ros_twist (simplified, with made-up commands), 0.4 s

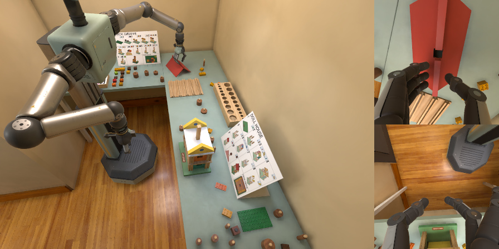R 297 -374 189, -1 0 -100, -26 97 0, 32, tips 0 -25 145, 23 103 129, 0 24 147, -23 102 129. L 447 647 112, 0 0 -100, 80 59 0, 32, tips 0 26 145, 23 -23 147, 0 -23 147, -23 -24 147. Base. Camera 652 -859 1035, -5 63 -78, 99 10 2

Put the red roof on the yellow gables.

right_twist: {linear: {x: 0.000, y: 0.001, z: 0.000}, angular: {x: 0.00, y: 0.00, z: 0.00}}
right_gripper: {position: 0.032}
right_thumb: {thumb_x: 0.000, thumb_y: 0.000, thumb_z: 0.000}
right_index: {index_x: 0.000, index_y: 0.000, index_z: 0.000}
right_middle: {middle_x: 0.000, middle_y: 0.000, middle_z: 0.000}
right_ring: {ring_x: 0.000, ring_y: 0.000, ring_z: 0.000}
left_twist: {linear: {x: -0.002, y: 0.003, z: -0.052}, angular: {x: 0.00, y: 0.00, z: 0.01}}
left_gripper: {position: 0.022}
left_thumb: {thumb_x: 0.000, thumb_y: -0.005, thumb_z: -0.001}
left_index: {index_x: 0.000, index_y: 0.007, index_z: -0.001}
left_middle: {middle_x: 0.000, middle_y: 0.007, middle_z: -0.001}
left_ring: {ring_x: 0.000, ring_y: 0.007, ring_z: -0.002}
cmd_vel: {linear: {x: 0.000, y: 0.000}, angular: {z: 0.000}}
